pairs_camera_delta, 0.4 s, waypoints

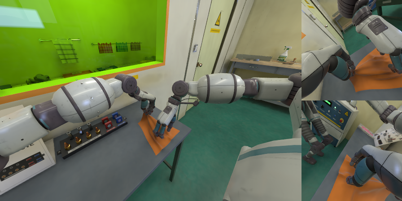R 81 178 568, -2 85 53, -75 34 -57, 44, tips 21 26 153, 30 90 154, 6 90 155. L -18 74 639, 0 85 53, -74 36 -57, 0, tips 21 -49 152, 30 -67 154, 6 -66 153. Base. Head -42 32. Camera 507, 0 -85 -53

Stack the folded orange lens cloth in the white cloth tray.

R: position x=-1 y=+5 z=+3 rotation rx=+0.1 ry=+0.3 rz=-0.5 grip=-8 thumb thumb_x=+1 thumb_y=+7 thumb_z=-1 index index_x=-1 index_y=-3 index_z=+0 middle middle_x=+0 middle_y=-3 middle_z=-1 | L: thumb thumb_x=+1 thumb_y=-6 thumb_z=-2 index index_x=-1 index_y=+4 index_z=-1 middle middle_x=+0 middle_y=+1 middle_z=+0 | base forward=+0 left=+0 turn_left=+0.0
